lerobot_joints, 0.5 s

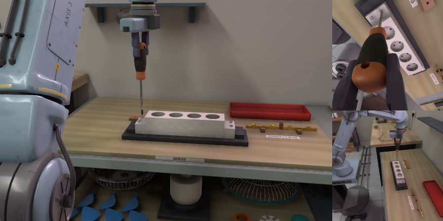R joints -4 29 -12 75 -21 93 74, 611 -37 246, -2 1 -100, 94 -35 -2, 31. Torso joints 430. Base. Camera -241 -236 367, 94 15 -32, 16 -99 -1
{"j1.pos": -3.6, "j2.pos": 29.4, "j3.pos": -12.4, "j4.pos": 74.5, "j5.pos": -21.3, "j6.pos": 92.7, "j7.pos": 73.9, "grip.pos": 43, "t1.pos": 429.7, "forward.pos": 0.0, "left.pos": 0.0, "turn_left.pos": 0.0}

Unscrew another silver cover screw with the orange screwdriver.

{"j1.pos": 0.2, "j2.pos": 30.5, "j3.pos": -21.4, "j4.pos": 68.5, "j5.pos": -19.5, "j6.pos": 100.3, "j7.pos": 92.5, "grip.pos": 0, "t1.pos": 429.9, "forward.pos": 0.0, "left.pos": 0.0, "turn_left.pos": 0.0}
